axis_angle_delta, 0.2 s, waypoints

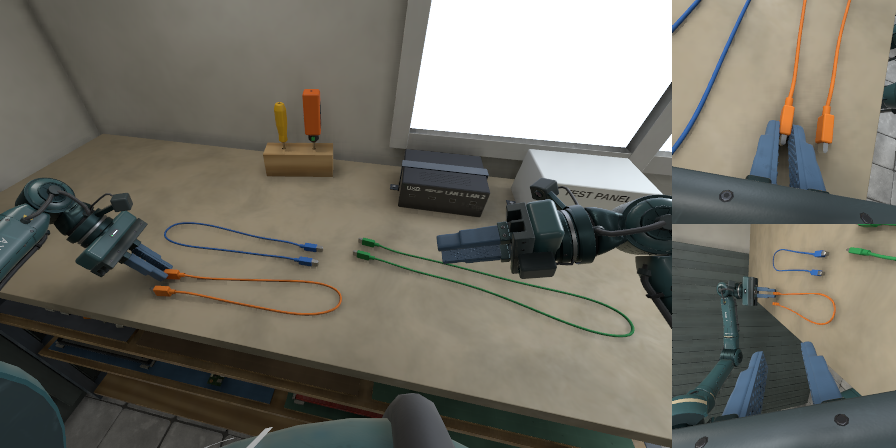R 426 -70 180, -1 92 -38, 35 -35 -87, 34. L 409 433 20, 9 -61 -79, -99 -15 0, 11. Base. Head 13 42. Camera 111 18 486, 73 16 -67, 22 -98 0

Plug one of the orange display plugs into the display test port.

left position: 0.1 0.0 0.0; rotation: 0.99 0.12 0.10 0.1; gripper: 0.0
base: 0.0 0.0 0.0
